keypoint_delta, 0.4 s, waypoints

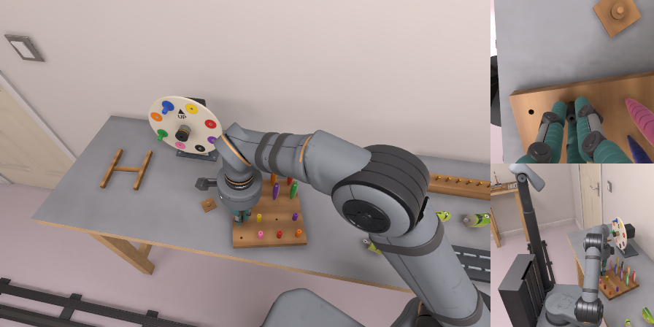R -13 627 289, 0 100 0, -60 0 80, 13. Base. Camera 669, 0 79 61, 100 0 0

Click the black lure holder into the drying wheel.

R491470501496501519511500498 B500500500
